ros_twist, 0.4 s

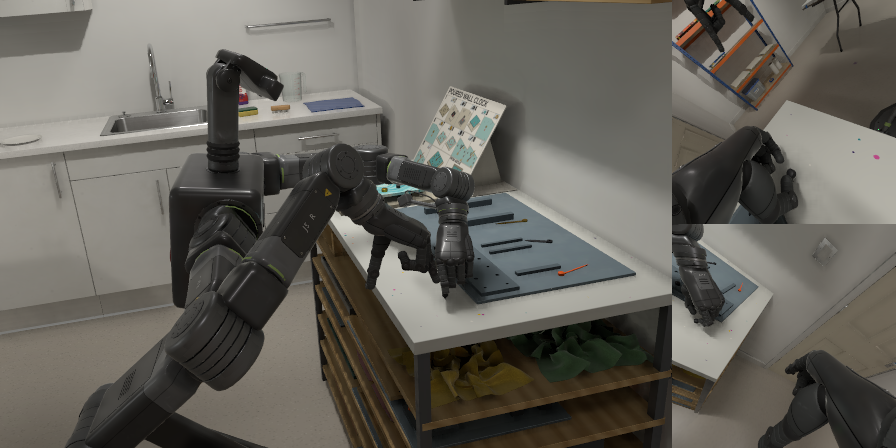R 340 -339 185, 0 1 -100, 100 0 0, 65, tips 15 -9 124, 15 99 126, 7 44 74, -10 40 66, -21 39 60. L 471 -79 22, 0 0 -100, 25 97 0, 9, tips 18 -30 106, 18 -64 108, 6 -43 74, -10 -40 66, -22 -39 60. Base. Camera 181 -1267 645, 5 93 -36, 99 -9 -7

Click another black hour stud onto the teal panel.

right_twist: {linear: {x: 0.000, y: 0.000, z: 0.000}, angular: {x: 0.00, y: 0.00, z: 0.00}}
right_gripper: {position: 0.065}
right_thumb: {thumb_x: 0.000, thumb_y: 0.000, thumb_z: 0.000}
right_index: {index_x: 0.000, index_y: 0.000, index_z: 0.000}
right_middle: {middle_x: 0.000, middle_y: 0.000, middle_z: 0.000}
right_ring: {ring_x: 0.000, ring_y: 0.000, ring_z: 0.000}
right_little: {little_x: 0.000, little_y: 0.000, little_z: 0.000}
left_twist: {linear: {x: 0.001, y: -0.001, z: -0.037}, angular: {x: 0.00, y: 0.00, z: 0.00}}
left_gripper: {position: 0.009}
left_thumb: {thumb_x: 0.000, thumb_y: 0.000, thumb_z: 0.000}
left_index: {index_x: 0.000, index_y: 0.000, index_z: 0.000}
left_middle: {middle_x: 0.000, middle_y: 0.000, middle_z: 0.000}
left_ring: {ring_x: 0.000, ring_y: 0.000, ring_z: 0.000}
left_little: {little_x: 0.000, little_y: 0.000, little_z: 0.000}
cmd_vel: {linear: {x: 0.000, y: 0.000}, angular: {z: 0.000}}
